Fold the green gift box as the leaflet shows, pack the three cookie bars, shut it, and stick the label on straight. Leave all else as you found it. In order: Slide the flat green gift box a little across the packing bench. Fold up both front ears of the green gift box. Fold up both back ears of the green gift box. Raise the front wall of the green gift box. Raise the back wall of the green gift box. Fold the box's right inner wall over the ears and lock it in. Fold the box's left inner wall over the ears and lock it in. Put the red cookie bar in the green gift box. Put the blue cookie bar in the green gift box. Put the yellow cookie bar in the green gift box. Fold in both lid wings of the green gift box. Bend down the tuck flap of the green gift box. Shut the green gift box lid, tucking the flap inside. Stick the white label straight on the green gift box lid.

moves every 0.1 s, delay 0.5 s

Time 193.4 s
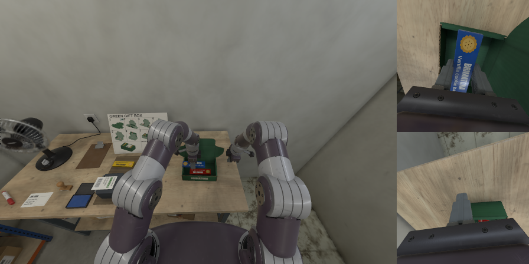C544 R549683375491598518495517402000e551572320 L495683365500600499502501600038e477574321

L499511499
hold
hold
hold
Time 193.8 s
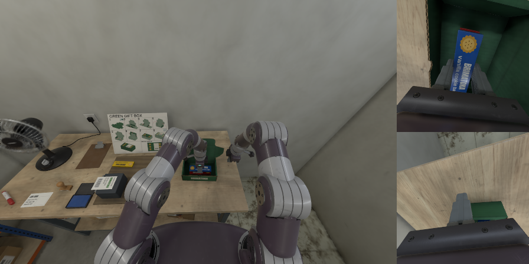C544 R549683375491598518495517402000e551572320 L501698366500600499503501600038e483586325

hold
hold
hold
L499499500
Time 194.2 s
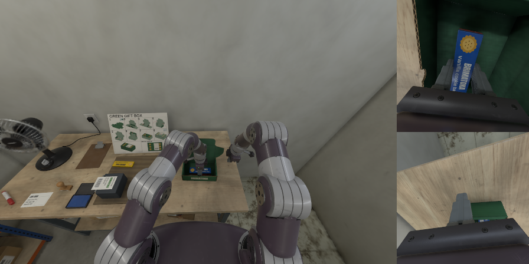C544 R549683375491598518495517402000e551572320 L501701366501600500503500600038e483588326

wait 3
L499499498
L499499497500500500518
L499498497
L499494497
L499481497
L497468497
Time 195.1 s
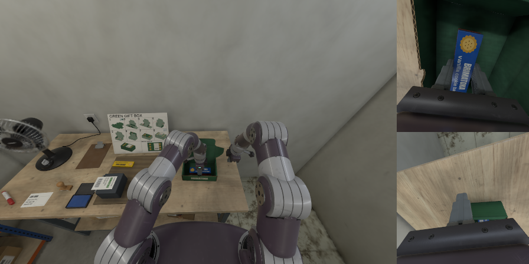C544 R549683375491598518495517402000e551572320 L501701366501600500503500600038e483588326

L489460497
L478460496
L462472497500500500503
L450486498
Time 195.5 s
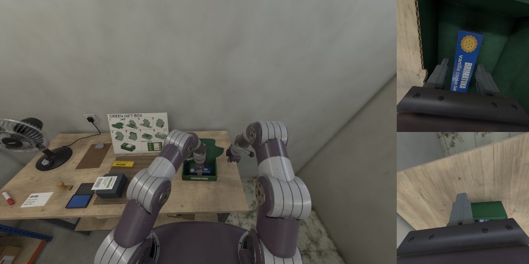C544 R549683375491598518495517402000e551572320 L501699365501600499502500600056e482585325

L445493498
L445494499
L445494499
L445494499
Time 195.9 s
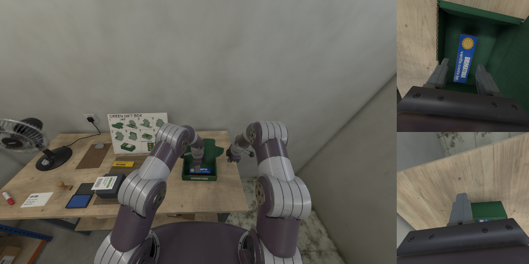C544 R549683375491598518495517402000e551572320 L494683364501600500503500600056e475573321

L444495500500500502500
L444496503500500503500
L445497506500501504500
L445498509500501505500
